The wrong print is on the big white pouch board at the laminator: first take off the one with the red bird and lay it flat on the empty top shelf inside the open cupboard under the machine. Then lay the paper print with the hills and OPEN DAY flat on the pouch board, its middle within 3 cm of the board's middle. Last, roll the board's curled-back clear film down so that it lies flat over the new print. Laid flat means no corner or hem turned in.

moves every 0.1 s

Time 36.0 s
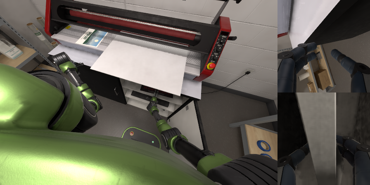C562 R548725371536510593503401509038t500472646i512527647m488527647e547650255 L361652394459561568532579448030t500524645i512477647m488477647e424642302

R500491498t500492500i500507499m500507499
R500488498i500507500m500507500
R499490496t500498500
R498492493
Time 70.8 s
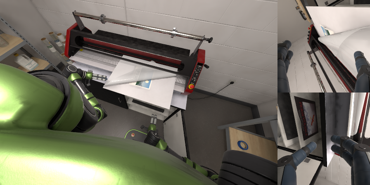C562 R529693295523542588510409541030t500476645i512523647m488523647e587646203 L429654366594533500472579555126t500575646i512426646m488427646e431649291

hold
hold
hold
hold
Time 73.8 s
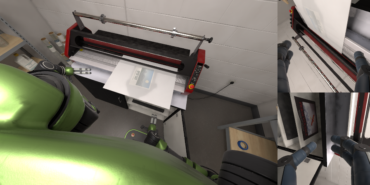C562 R529693295523542588510409541030t500476645i512523647m488523647e587646202 L400639370583545532445568548126t500575646i512426646m488427646e419644293

done
